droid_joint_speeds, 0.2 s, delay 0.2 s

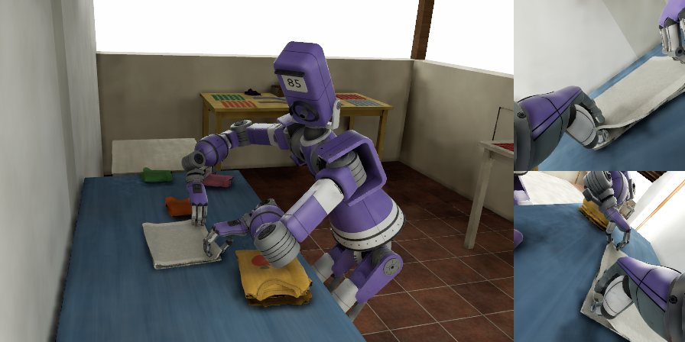R joints 97 67 -83 107 109 -57 -63, 436 -204 825, 3 0 -100, -1 100 -1, 20, tips 15 30 124, 21 65 125, 4 66 125, -13 64 122. L joints 91 29 -106 132 -10 -105 102, 432 31 822, 43 2 -90, -90 -1 -43, 15, tips 16 -32 123, 21 -63 125, 4 -62 125, -12 -62 121. Torso joints 375. Base. Camera 689 1336 1560, -27 -91 -32, -96 27 5

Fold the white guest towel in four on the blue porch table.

[0.02, 0.01, 0.02, 0.02, 0.01, -0.03, 0.02, 0.70, 0.000, -0.005, 0.000, 0.000, 0.000, 0.000, 0.000, 0.000, 0.000, 0.000, 0.000, 0.000, 0.01, 0.02, 0.04, 0.10, 0.10, -0.02, -0.05, 0.58, -0.003, 0.016, 0.000, 0.000, -0.007, 0.000, 0.000, 0.000, 0.000, 0.000, -0.006, 0.000, 0.000, 0.000, 0.000, 0.00]
